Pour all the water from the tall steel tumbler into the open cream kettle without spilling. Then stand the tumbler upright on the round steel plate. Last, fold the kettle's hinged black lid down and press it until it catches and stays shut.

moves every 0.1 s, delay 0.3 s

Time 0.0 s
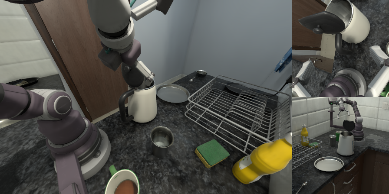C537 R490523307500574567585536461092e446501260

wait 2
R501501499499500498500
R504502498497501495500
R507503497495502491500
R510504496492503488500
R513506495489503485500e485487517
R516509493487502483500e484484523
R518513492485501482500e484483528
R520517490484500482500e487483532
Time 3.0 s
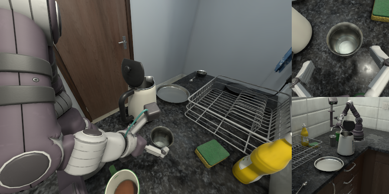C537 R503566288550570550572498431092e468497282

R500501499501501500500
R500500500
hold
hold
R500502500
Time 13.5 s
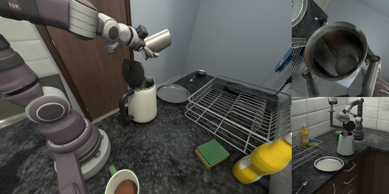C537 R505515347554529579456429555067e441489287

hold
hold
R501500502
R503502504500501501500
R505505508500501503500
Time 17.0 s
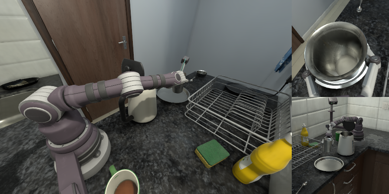C537 R544562367532548582595488470067e489531303

hold
hold
R495512507501501503500
R490524512501502506500
R486535516502503508500
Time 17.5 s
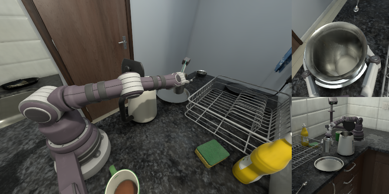C537 R545562366533548581594488468067e490531303

R485538516502503509500
R487535514501503508500
R489529511501503506500
R494524507500503504500
R496520504499503502500
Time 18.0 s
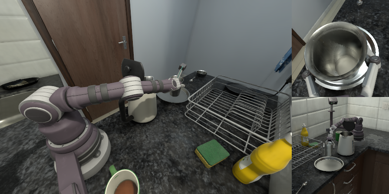C537 R541570370532549581594495466067e489535305

R500517501
R501513499499503499500
R502508499499502499500
R501504499
hold
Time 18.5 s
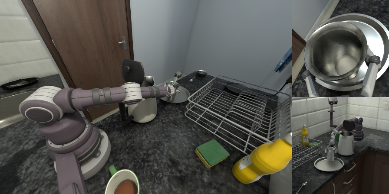C537 R539580373532550580593501462067e488540307

hold
hold
R500501500500500500525
hold
hold
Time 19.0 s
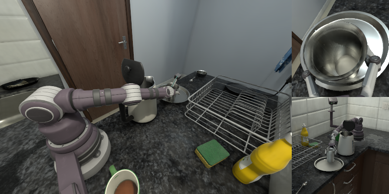C537 R539582373534551579592500461067e488541308

R500500500
hold
hold
hold
hold
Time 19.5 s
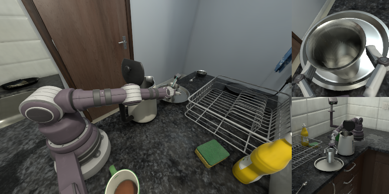C537 R539582373534551579592500461086e488541308

R500497498499500501500
R498494495498500501500
R496488489496500502500
R493481482494499503500
R491475476490498502500e504461476
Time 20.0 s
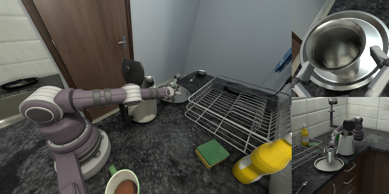C537 R539582373534551579592500461092e488541308

R491471471486496500500
R494468467482495496500
R498466463480494492500
R503465459479495490500
R505464456478495488500
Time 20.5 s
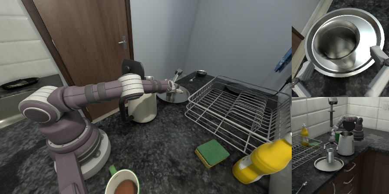C537 R537575366532559575592498462092e490529301

R504463454478496487500
R502462452477497486500
R497462451477497486500
R491461450477497486500
R483460450477497487500
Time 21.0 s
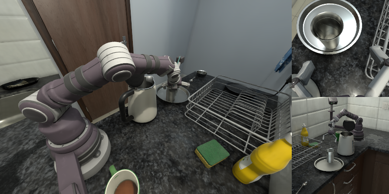C537 R537562351535573559593478472092e485513295

R476460450478497487500
R470462453479497488500
R466466457480497489500
R469474467484498492500
R479484479
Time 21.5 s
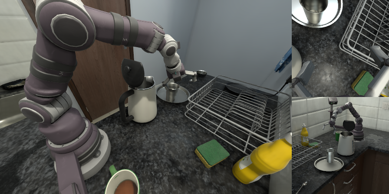C537 R533546332547580538588455486092e471497291

hold
R496497497498499500500
hold
hold
hold
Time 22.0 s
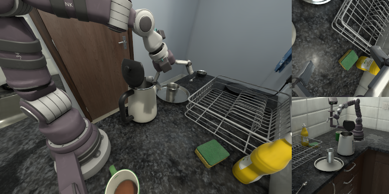C537 R523537320555580523583444497092e453490292

R488495498496500498460
R475489495491500497460
R463486492488500495460e453497514
R458486490487500496500
R455486490489498496460
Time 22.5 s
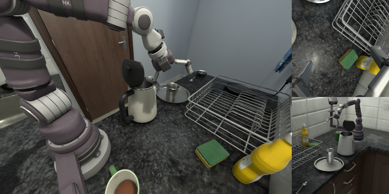C537 R522537320555581523583444499092e452490293

R455486491492496497460
R454486493495494497460
R454486497499491498460
R454489503502489498460
R456492510505486499460
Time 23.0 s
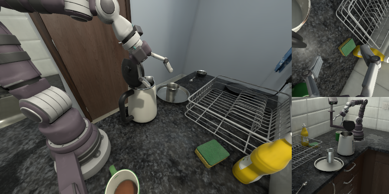C537 R507531317559580512579440509063e433490297

R467496517507485500465
R480499523509484501500
R496502525510486501500
R508503525510487500500
R516504524510488501500
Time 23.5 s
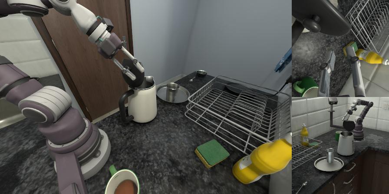C537 R490527319559578522575437519017e417496294

R520504524510488501500
R521507524509490502500
R520510524509491502500
R519514523507493502500
R518517522507495503500
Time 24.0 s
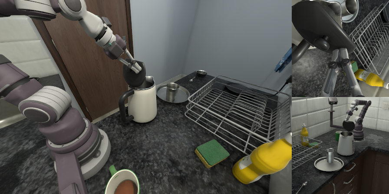C537 R492528328553574541572435524000e423493292

R516521520505496503500
R515523517505497503500
R512525514503498503500
R510525512503498503500
R507521509502499503500
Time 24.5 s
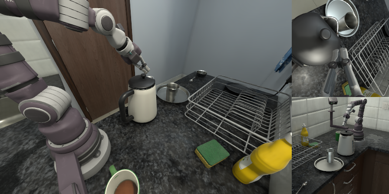C537 R500533337546571553572435524000e436489293

R505516506
R503512503
R502510502500500501500
R500509501
R500509500
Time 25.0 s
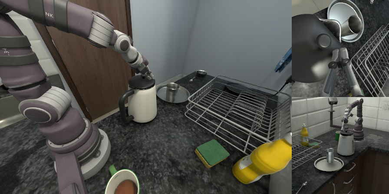C537 R504542341542571557574437523000e446489294

hold
R500506500
R500497500
R500488500
R500474500
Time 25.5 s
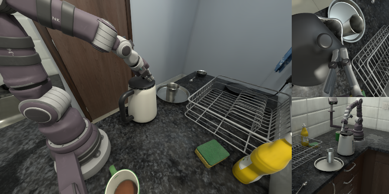C537 R504544342541571557575438523000e448489294

R500465500
R500469500
hold
hold
hold
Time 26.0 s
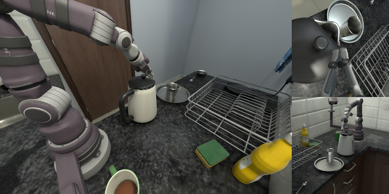C537 R504539342541571557575438523000e446489294

hold
hold
R498493498500500500540
R496487495500500500540
R494479491500500500540
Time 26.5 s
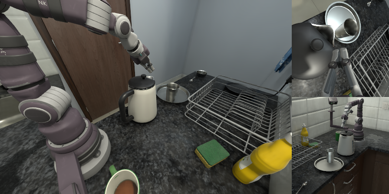C537 R504534342541571557575438523000e444489294

R493474489500500500540
R492471488500500500540
R492471488500500500540
R493475489500500500540
R495480491500500500540
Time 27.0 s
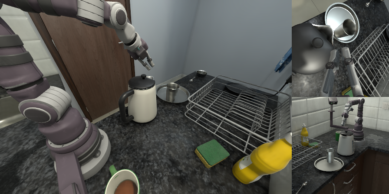C537 R502529340541571557575438523009e441489293

R497488494500500500540
R498493497500500500540
R499497499500500500539
hold
hold
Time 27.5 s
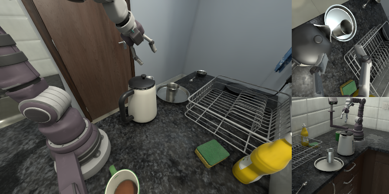C537 R500520336541571557575438523053e438489292

hold
hold
hold
hold
hold
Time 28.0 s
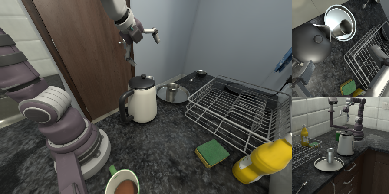C537 R500519336541571557575438523092e438489292

hold
hold
hold
hold
hold
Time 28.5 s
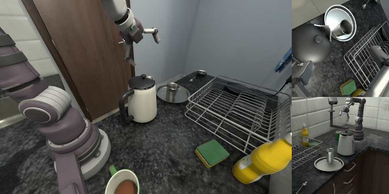C537 R500519336541571557575438523092e438489292

hold
hold
hold
hold
hold
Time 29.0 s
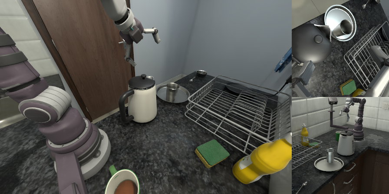C537 R500519336541571557575438523092e438489292

hold
hold
hold
hold
hold
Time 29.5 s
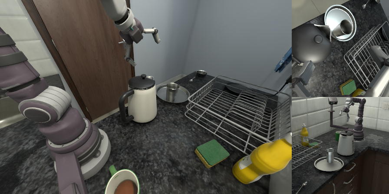C537 R500519336541571557575438523092e438489292

done
